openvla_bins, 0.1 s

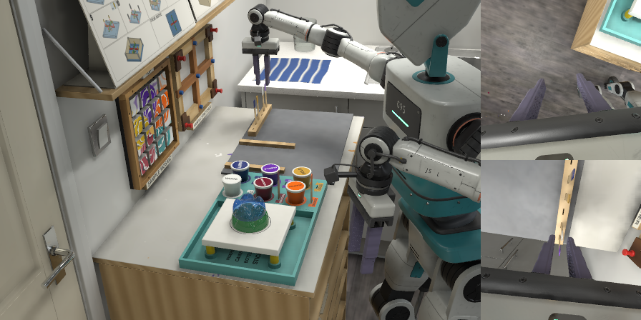R 84 -295 2196, 8 84 54, -96 -8 26, 24. L 250 201 1219, -4 88 47, -17 -47 87, 64. Base. Camera 953, -6 -87 -48

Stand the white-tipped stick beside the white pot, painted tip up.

129 134 132 128 128 128 48 128 128 128 128 128 128 128 128 128 128
